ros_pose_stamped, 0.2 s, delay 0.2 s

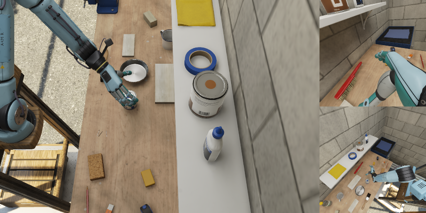R 613 118 281, 72 10 -69, 19 -98 6, 96, tips 15 -25 115, 21 119 117, 3 120 118, -12 119 113, -28 116 93. Camera 710 -530 1263, 1 49 -87, 100 -1 1
pose: {position: {x: 0.6133, y: 0.1182, z: 0.2810}, orientation: {x: -0.913, y: -0.100, z: -0.394, w: 0.010}}
gripper: {position: 0.0960}
thumb: {thumb_x: 0.0149, thumb_y: -0.0254, thumb_z: 0.1153}
index: {index_x: 0.0215, index_y: 0.1185, index_z: 0.1166}
middle: {middle_x: 0.0035, middle_y: 0.1198, middle_z: 0.1176}
ring: {ring_x: -0.0124, ring_y: 0.1193, ring_z: 0.1134}
little: {little_x: -0.0281, little_y: 0.1162, little_z: 0.0931}

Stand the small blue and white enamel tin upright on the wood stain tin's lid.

pose: {position: {x: 0.5549, y: 0.1658, z: 0.1894}, orientation: {x: -0.949, y: -0.144, z: -0.280, w: 0.032}}
thumb: {thumb_x: 0.0149, thumb_y: -0.0253, thumb_z: 0.1152}
middle: {middle_x: 0.0035, middle_y: 0.1198, middle_z: 0.1175}
ring: {ring_x: -0.0126, ring_y: 0.1199, ring_z: 0.1136}
little: {little_x: -0.0282, little_y: 0.1165, little_z: 0.0929}
